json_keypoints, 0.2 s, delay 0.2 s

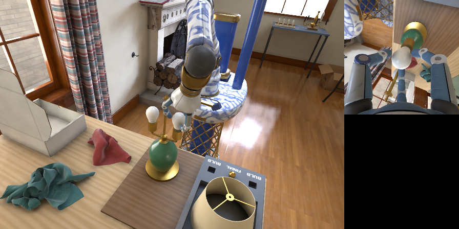R 502 26 292, -29 -24 -93, 91 -36 -19, 50, tips 0 -33 146, 28 17 146, -29 17 147. Base. Camera 1039 202 704, -76 -29 -58, -40 91 7
{"arm": {"points": [536.2, 53.8, 403.9, 469.8, 38.0, 299.1, 534.0, 13.1, 285.7], "thumb": [0.0, -33.0, 146.4], "index": [28.4, 16.6, 146.1], "middle": [-28.7, 16.7, 146.5]}, "base": [0.0, 0.0, 0.000]}

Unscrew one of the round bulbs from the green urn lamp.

{"arm": {"points": [531.8, 55.7, 403.3, 478.3, 28.9, 296.5, 524.7, 17.6, 287.2], "thumb": [0.0, -29.1, 146.3], "index": [23.5, 13.3, 145.6], "middle": [-22.7, 13.3, 146.1]}}
